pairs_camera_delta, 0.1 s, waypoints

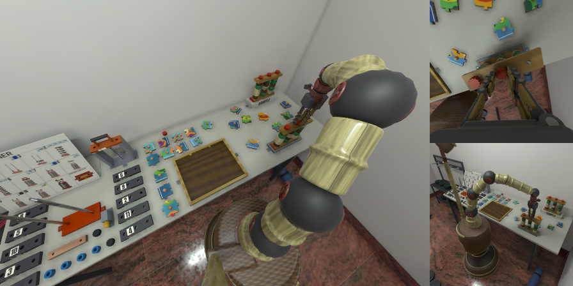R 476 -126 812, 1 55 83, 99 -14 9, 30. Base. Head -9 56. Camera 824, 0 -56 -83

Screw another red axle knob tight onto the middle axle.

position x=-2 y=+0 z=+0 rotation rx=+0.5 ry=+11.6 rz=+17.8 grip=+12 | base forward=+0 left=+1 turn_left=+0.0 | head pan=-0.2 tilt=+0.0
